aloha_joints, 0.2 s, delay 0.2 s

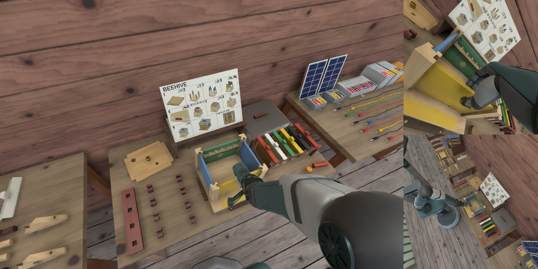R joints -70 32 128 -24 -13, 221 474 163, 17 7 -98, 15 98 10, 31, tips 15 24 124, 21 69 125, 4 70 125. Torso joints 689. Base. Head 70 53. Camera -34 243 873, 21 57 -80, 94 -35 0
[-1.229, 0.561, 2.237, -0.414, -0.234, 0.32, 0.015, 0.024, 0.124, 0.021, 0.069, 0.125, 0.004, 0.070, 0.125, 0.689, 0.000, 0.000, 0.000, 1.217, 0.919]

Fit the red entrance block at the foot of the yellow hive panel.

[-1.229, 0.487, 2.246, -0.348, -0.234, 0.32, 0.015, 0.024, 0.124, 0.021, 0.069, 0.125, 0.004, 0.070, 0.126, 0.689, 0.000, 0.000, 0.001, 1.216, 0.919]
